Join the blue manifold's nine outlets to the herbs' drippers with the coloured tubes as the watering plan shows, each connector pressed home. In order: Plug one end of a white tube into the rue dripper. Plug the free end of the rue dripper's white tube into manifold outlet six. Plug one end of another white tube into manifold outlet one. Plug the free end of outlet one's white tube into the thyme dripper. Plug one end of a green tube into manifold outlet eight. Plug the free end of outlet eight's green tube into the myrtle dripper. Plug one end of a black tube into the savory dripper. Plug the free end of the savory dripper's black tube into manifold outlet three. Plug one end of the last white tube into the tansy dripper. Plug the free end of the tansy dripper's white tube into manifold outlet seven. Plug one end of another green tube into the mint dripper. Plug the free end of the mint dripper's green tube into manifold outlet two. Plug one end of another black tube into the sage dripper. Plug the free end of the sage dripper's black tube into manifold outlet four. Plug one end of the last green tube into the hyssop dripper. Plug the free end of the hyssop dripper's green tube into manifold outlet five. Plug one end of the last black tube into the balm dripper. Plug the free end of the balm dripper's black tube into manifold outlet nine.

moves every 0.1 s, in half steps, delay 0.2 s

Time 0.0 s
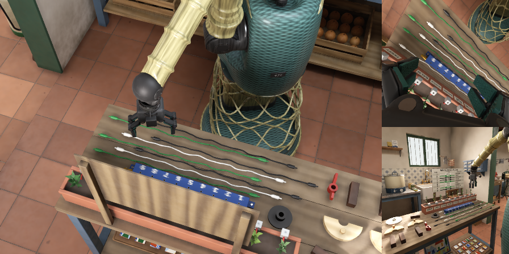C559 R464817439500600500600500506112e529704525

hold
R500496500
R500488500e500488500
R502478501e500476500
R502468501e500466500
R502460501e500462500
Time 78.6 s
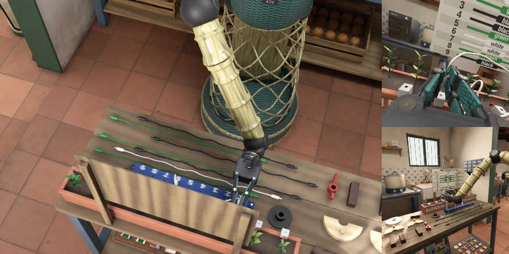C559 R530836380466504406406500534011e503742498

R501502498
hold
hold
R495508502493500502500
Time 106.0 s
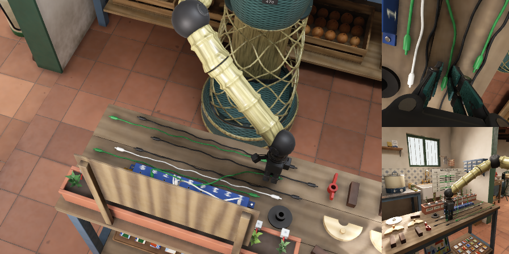C559 R567873422501600500534500594022e497751496

R493502489499500497500
R498506493498500495500
R499510497
R501510498499500497500
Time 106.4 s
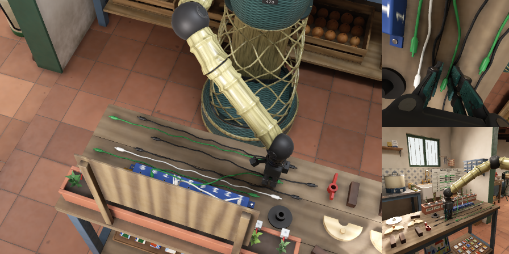C559 R566873419503600499534500594022e496753496

R501512498
hold
hold
R503504499499500502500
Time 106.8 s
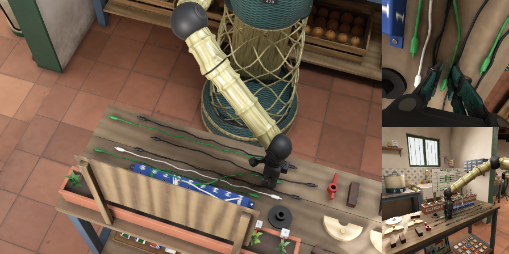C559 R566873419503600499534499594022e495753496

R505498498501500504500
R507500498500500506500
R507500498500500506500
R504500499
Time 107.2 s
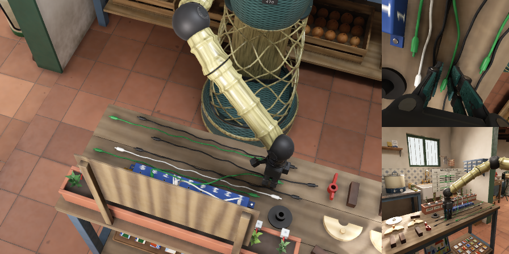C559 R567873419500600500534500594022e498753496

hold
hold
hold
R500502500500500500478
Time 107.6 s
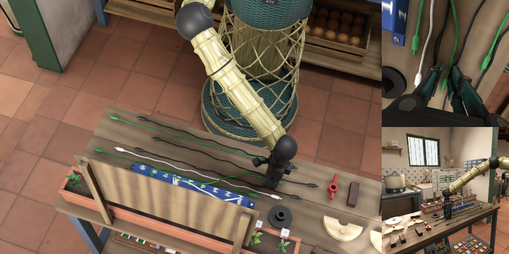C559 R567873419499600500534500594022e499752495

hold
hold
hold
R502498501
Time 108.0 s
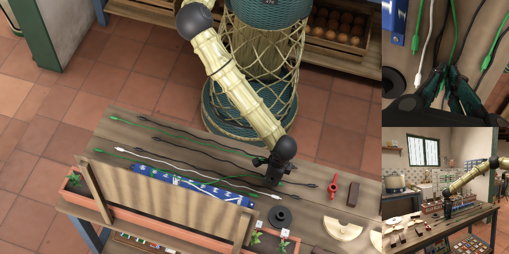C559 R567873419499600500534500594011e499753495

R501490503
R502480505
R508476518
R514480533
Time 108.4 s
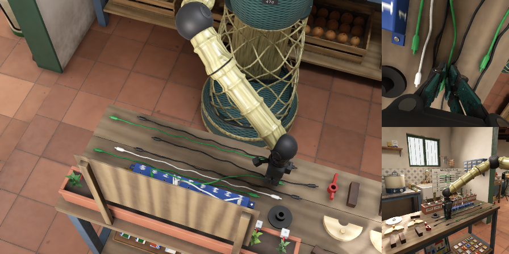C559 R567871419499600500534500594011e499751496

R517490540
R518498538
R514504531
R510508521
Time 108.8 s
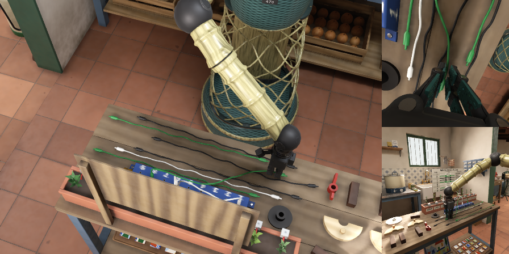C559 R571869427499600500534501594011e499745497

R507506511
hold
hold
hold
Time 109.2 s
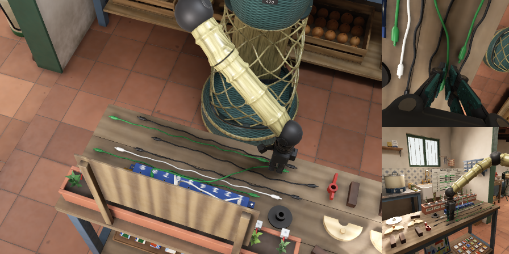C559 R572870430499600500534500594011e499745497

R500508500
R500518500
R502518501
R502510501
hold
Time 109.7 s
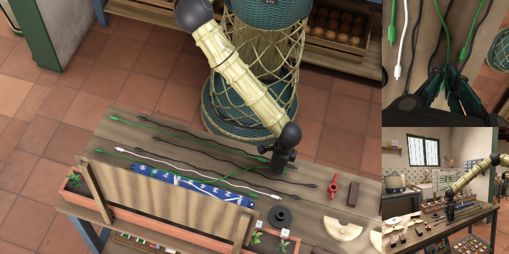C559 R572873430499600500534500594011e499747497

R499500502
hold
R500500500
R500500500500500500510
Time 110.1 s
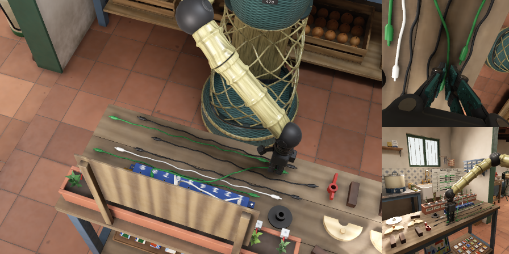C559 R572873430499600500534500594011e499747497

R502502501499500497508
R502504501498500495500
R500504500498500493500
R498506499498500493500
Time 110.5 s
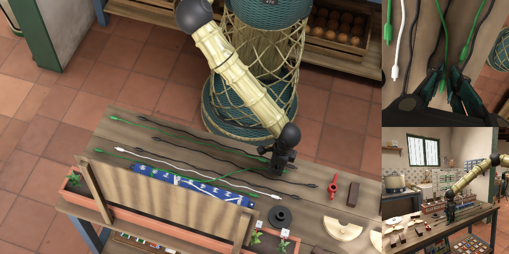C559 R573874430501600499534500594019e498747497

hold
hold
hold
hold
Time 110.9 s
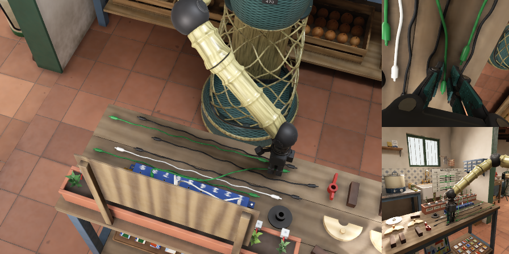C559 R572874430504600499535500594019e496748497

hold
R507500498
R513496498
R515496499
R510498497
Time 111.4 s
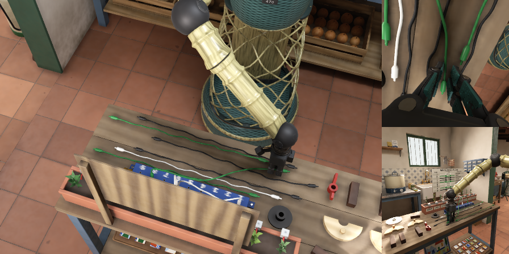C559 R573874430504600499534500594019e497748497

R504502499
R500506500
R500504500
hold
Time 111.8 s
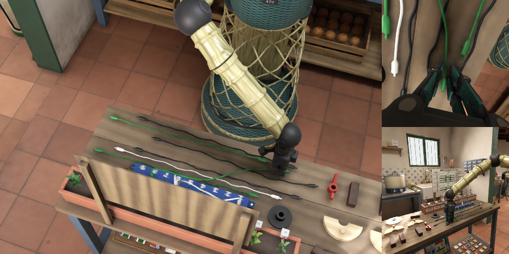C559 R575874430504600499534500594019e498748497

hold
hold
R500502500500500500490
R500502500498500499481
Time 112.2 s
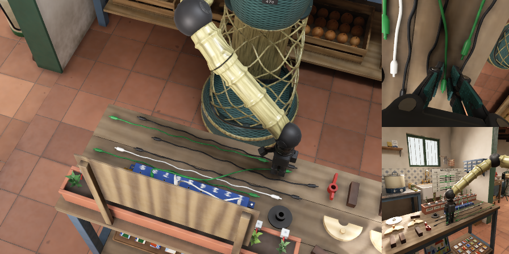C559 R575874430504600499534500594019e498748497

hold
R500502500500500500500
R500494500
R500470500
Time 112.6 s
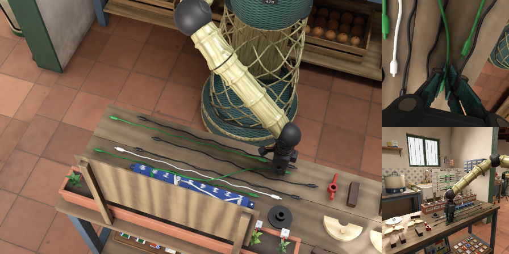C559 R575874430504600499534500594011e498748497

R497442501499498502500
R492416504498496506500
R486404508499492508500e487440523
R473400509500486513500e486436527
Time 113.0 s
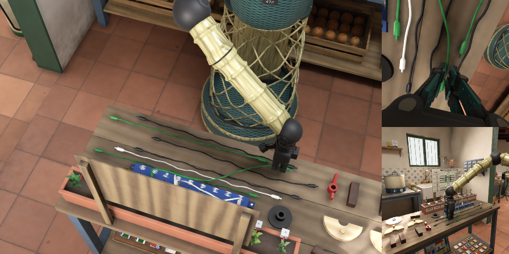C559 R574863430502600498533502594011e497741499

R458404515499480519500e486432531
R439416520498478523500e484428537
R425436526497476525500e479434539
R409462526497474526500
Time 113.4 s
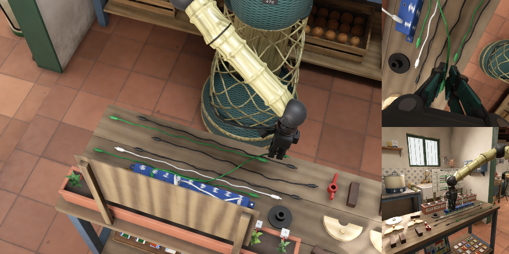C559 R565842433490599495520507598011e493725506

R400482527497472526500
R402492528495472526500
R407494528493472525500
R409496526493472525500
